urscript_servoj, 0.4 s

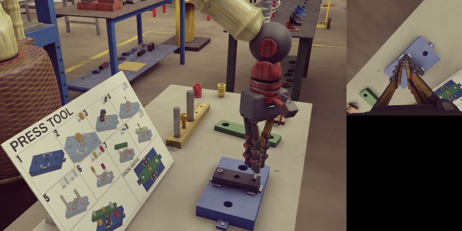R joints 3 60 17 48 -1 55 -138, 821 -43 109, 0 -1 -100, -71 -71 1, 10. Torso joints 358. Base. Camera 867 -752 567, -30 85 -44, 94 33 -1
servoj([0.0525, 1.0417, 0.2992, 0.8309, -0.0091, 0.9663, -2.4007])
rq_move(235)
set_torso([0.358])
set_base([0.000, 0.000, 0.0000])

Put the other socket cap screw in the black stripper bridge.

servoj([0.0535, 1.0484, 0.2996, 0.8270, -0.0092, 0.9629, -2.4016])
rq_move(241)
set_base([0.000, 0.000, -0.0001])
